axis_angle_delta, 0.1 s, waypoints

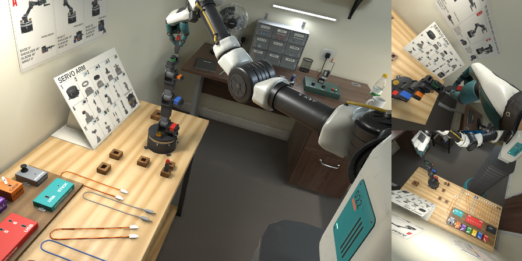R 571 -647 443, 0 -35 -94, 100 -3 1, 3, tips 15 33 124, 16 56 126, 6 45 63, -10 43 56, -22 42 51. Base. Camera 263 328 758, 15 -82 -55, -94 -29 17

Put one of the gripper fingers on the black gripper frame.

position: 0.0 0.0 -0.1; gripper: 0.1; thumb: 0.2 1.8 -0.6; index: 0.3 -1.7 -0.7; middle: 0.0 0.0 0.0; ring: 0.0 0.0 0.0; little: 0.1 0.0 0.0
base: 0.0 0.0 0.0
